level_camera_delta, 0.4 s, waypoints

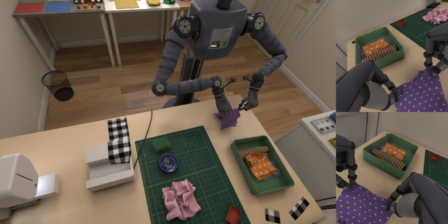R 424 811 606, 32 94 11, 34 0 -94, 0, tips 16 40 126, 16 55 126, 7 45 62, -10 43 56, -22 42 50. L 527 810 634, -37 93 -6, -15 1 99, 0, tips 16 -37 125, 17 -51 125, 6 -45 63, -10 -43 56, -22 -42 51. Base. Camera 1677, 6 81 58, 100 -8 0

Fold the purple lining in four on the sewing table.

R508479494498499499500t500517495i503486495m500500501r500500500l500500500 L509479493497502499500t500487496i502514495m500500501r500500500l500500500 B500500500
